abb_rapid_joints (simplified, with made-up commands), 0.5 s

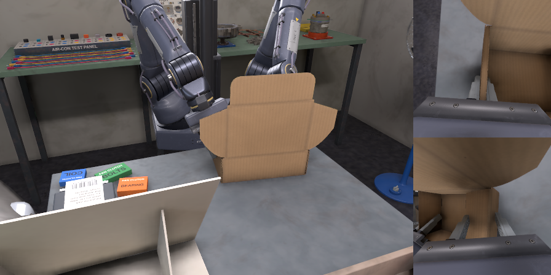R joints -25 25 -15 102 8 36 3, 509 -78 66, 31 37 -88, 7 -93 -36, 56. L joints -31 24 -17 120 -68 18 69, 495 127 22, 57 -4 -82, -6 -100 0, 8. Torso joints 382. Base. Camera 1225 -286 495, -86 19 -47, 22 97 -1
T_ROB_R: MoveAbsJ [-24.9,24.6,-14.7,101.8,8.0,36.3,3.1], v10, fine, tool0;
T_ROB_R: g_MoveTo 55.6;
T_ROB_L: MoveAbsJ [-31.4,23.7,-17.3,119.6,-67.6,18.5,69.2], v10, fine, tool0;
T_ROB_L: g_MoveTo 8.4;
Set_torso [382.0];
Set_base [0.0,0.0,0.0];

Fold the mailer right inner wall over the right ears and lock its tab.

T_ROB_R: MoveAbsJ [-52.3,32.3,-38.1,109.3,-14.3,23.3,31.5], v300, fine, tool0;
T_ROB_R: g_MoveTo 45.7;
T_ROB_L: MoveAbsJ [-33.6,24.8,-20.8,120.3,-73.3,15.5,75.4], v30, fine, tool0;
T_ROB_L: g_MoveTo 6.1;
Set_torso [380.9];
Set_base [0.0,0.1,0.0];
